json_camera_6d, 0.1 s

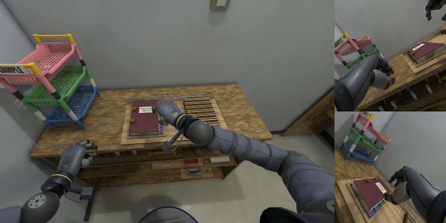R -41 22 571, -37 21 91, -52 -85 -1, 20, tips 15 22 124, 15 71 125, 6 43 74, -10 40 66, -21 40 59. L -292 159 542, 7 12 99, 7 99 -13, 8, tips 15 -35 124, 21 -58 126, 4 -58 125, -12 -59 122, -28 -61 109. Base. Head -8 48. Camera 614, 0 -66 -75
{"right": {"position": [-0.041, 0.022, 0.571], "rotation": [-0.768, 0.480, -0.424, -0.525, -0.851, -0.014], "gripper": 0.020, "thumb": [0.015, 0.022, 0.124], "index": [0.015, 0.071, 0.125], "middle": [0.006, 0.043, 0.074], "ring": [-0.010, 0.040, 0.066], "little": [-0.021, 0.040, 0.059]}, "left": {"position": [-0.292, 0.159, 0.542], "rotation": [0.995, -0.079, -0.060, 0.071, 0.990, -0.126], "gripper": 0.008, "thumb": [0.015, -0.035, 0.124], "index": [0.021, -0.058, 0.126], "middle": [0.004, -0.058, 0.125], "ring": [-0.012, -0.059, 0.122], "little": [-0.028, -0.061, 0.109]}, "base": [0.000, 0.000, 0.000], "head": [-0.133, 0.845]}

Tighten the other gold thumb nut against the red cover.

{"done": true}
